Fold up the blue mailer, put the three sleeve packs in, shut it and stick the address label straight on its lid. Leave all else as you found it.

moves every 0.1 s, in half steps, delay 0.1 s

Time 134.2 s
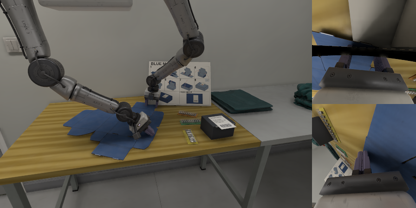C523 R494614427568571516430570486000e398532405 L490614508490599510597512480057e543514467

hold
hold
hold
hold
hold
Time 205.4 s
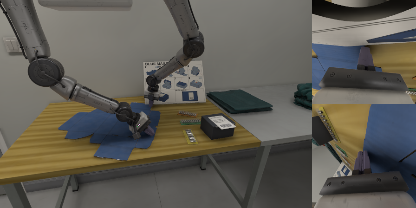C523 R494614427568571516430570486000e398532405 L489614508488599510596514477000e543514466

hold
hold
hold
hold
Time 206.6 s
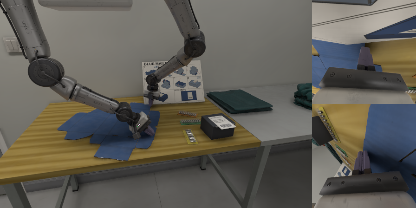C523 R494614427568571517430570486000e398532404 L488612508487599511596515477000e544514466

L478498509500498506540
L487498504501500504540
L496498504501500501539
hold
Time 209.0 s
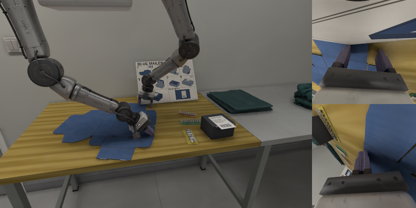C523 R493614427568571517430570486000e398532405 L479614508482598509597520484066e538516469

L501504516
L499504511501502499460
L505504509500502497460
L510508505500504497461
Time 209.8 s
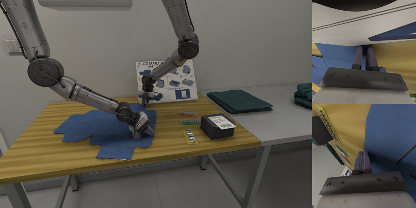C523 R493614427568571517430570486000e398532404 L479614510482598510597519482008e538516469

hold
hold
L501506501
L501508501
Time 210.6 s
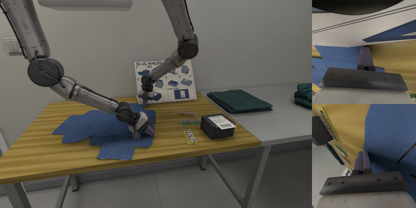C523 R493614427568571517430570486000e398532404 L479614510482598510596519482000e537516469

hold
hold
L502494493
L498484483499498499500
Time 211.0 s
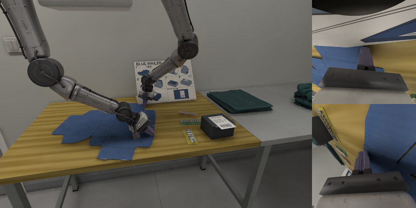C523 R493614427568571516430570486000e398532404 L479614510482598510596519482000e537516469

L487482480497494494500
L474490480495492488500
L464498484492488485500
L462502485492486483500
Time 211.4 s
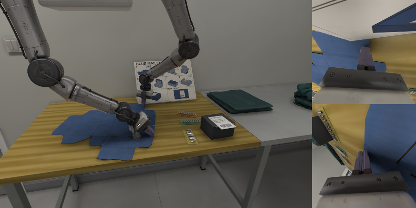C523 R493614427568571516430570486000e398533404 L476611507487599507598514485000e537516469

L465504488492488483500
L469508487492490483500
L483514494496494490500
L494520497
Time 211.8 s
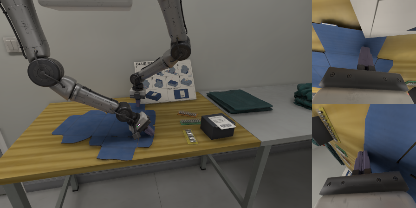C523 R493614427568571516430570486000e398532404 L468612504499600501600501494000e528518473

Re499500511 L501514499
Re497502524
Re497502527
Re499502528
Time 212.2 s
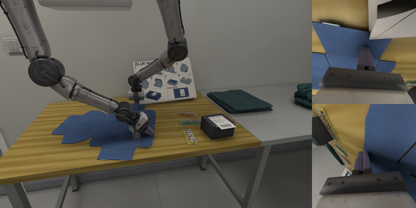C523 R494614427568571516430570486000e397533407 L467614504500600501600500495000e525519473

Re500500530
Re501500531
Re503498533
Re506498530 L501506499
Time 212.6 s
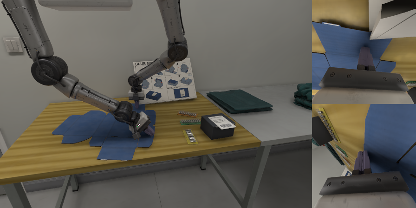C523 R494614427568571516430570486000e396533414 L467614504500600501600500495000e525519473

R499514499 L501512499
R499522496 L502520496
R504522483 L504522483
R507520469 L509520468497498500500
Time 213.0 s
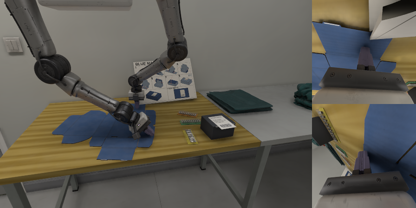C523 R493614427568571516430570486000e396532418 L467615504500600501600500495000e525519473

R512520454 L514520453e510512475
R514520438 L517520439
R516520429 L519520429
R503500497500500500500 L504504496499500499500
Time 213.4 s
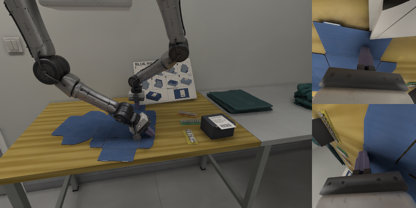C523 R494614424569571517430571487000e397533413 L468615501500600503600500495000e528520469

L496502517
hold
hold
hold
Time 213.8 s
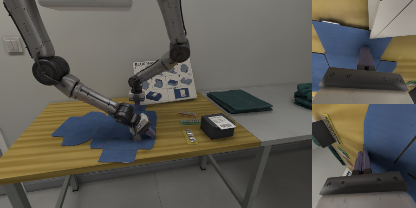C523 R495614423569570517431571487000e397533414 L468615500500600503600500495000e527520470

hold
hold
hold
hold
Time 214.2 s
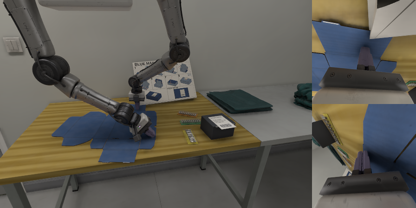C523 R495614423569571517430571487000e397533414 L468615500500600503600500495000e527520470

hold
hold
hold
hold
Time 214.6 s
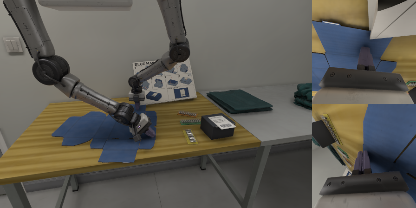C523 R495614423569571517430571487000e397533414 L468615500501600503600500495000e527520470

hold
hold
hold
hold
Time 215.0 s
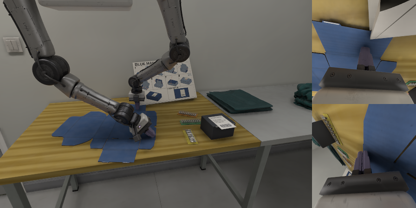C523 R495614423569571517430571487000e397533414 L468615500500600503600500495000e527520470

hold
hold
hold
hold
hold
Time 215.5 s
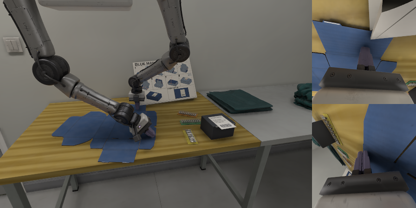C523 R495614423569571517430571487000e397533414 L468615500500600503600500495000e527520470

hold
hold
hold
hold
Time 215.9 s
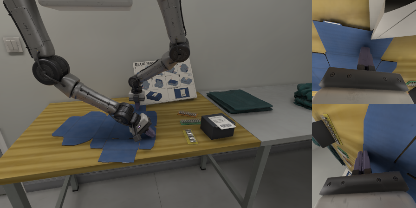C523 R495614423569571517430571487000e397533414 L468615500501600503600500495000e527520470

hold
hold
hold
hold
hold
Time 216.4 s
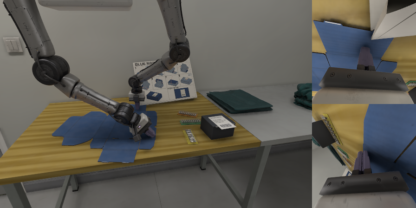C523 R495614423569571517430571487000e397533414 L468615500500600503600500495000e527520470

hold
hold
hold
hold
hold
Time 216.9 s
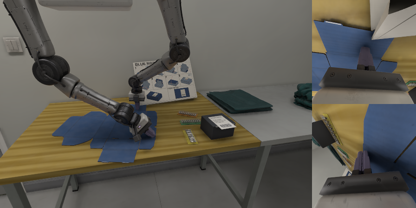C523 R495614423569571517430571487000e397533414 L468615500500600503600500495000e527520470

hold
hold
hold
hold
hold
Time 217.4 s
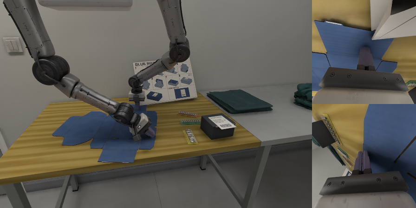C523 R495614423569571517430571487000e397533414 L468615500500600503600500495000e527520470

hold
hold
hold
hold
